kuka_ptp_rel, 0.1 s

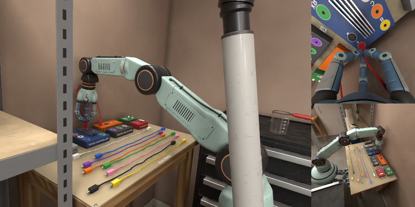R joints 2 42 39 1 81 -19, 665 -26 77, 12 0 -99, 95 29 12, 2, tips 0 -10 146, 8 5 145, -7 4 145. Torso joints 127. Base. Camera -112 595 356, 53 -83 -19, -83 -55 8

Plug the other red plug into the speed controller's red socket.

PTP_REL {A1 0.03, A2 -0.19, A3 0.46, A4 0.01, A5 -0.26, A6 -0.04}
GRIP(0.0)
